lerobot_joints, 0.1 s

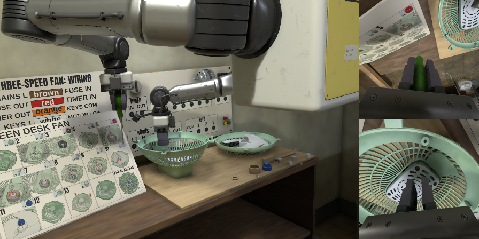R joints 66 11 -80 66 -114 85 4, 596 -30 125, 0 0 -100, 77 -64 0, 13. L joints 100 35 -107 98 96 -78 27, 543 163 294, 0 0 -100, -56 -83 0, 19. Torso joints 430. Base. Camera -314 591 431, 77 -60 -20, -62 -78 -6
{"right_j1.pos": 65.6, "right_j2.pos": 10.8, "right_j3.pos": -79.5, "right_j4.pos": 66.0, "right_j5.pos": -114.4, "right_j6.pos": 85.3, "right_j7.pos": 3.8, "right_grip.pos": 14, "left_j1.pos": 99.5, "left_j2.pos": 35.2, "left_j3.pos": -106.8, "left_j4.pos": 97.8, "left_j5.pos": 96.3, "left_j6.pos": -77.9, "left_j7.pos": 26.8, "left_grip.pos": 21, "t1.pos": 429.7, "forward.pos": 0.0, "left.pos": 0.0, "turn_left.pos": 0.0}

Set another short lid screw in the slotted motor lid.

{"right_j1.pos": 65.5, "right_j2.pos": 12.3, "right_j3.pos": -79.5, "right_j4.pos": 68.1, "right_j5.pos": -114.2, "right_j6.pos": 85.6, "right_j7.pos": 4.1, "right_grip.pos": 14, "left_j1.pos": 99.5, "left_j2.pos": 35.2, "left_j3.pos": -106.8, "left_j4.pos": 97.9, "left_j5.pos": 96.3, "left_j6.pos": -77.9, "left_j7.pos": 26.8, "left_grip.pos": 13, "t1.pos": 429.8, "forward.pos": 0.0, "left.pos": 0.0, "turn_left.pos": 0.0}
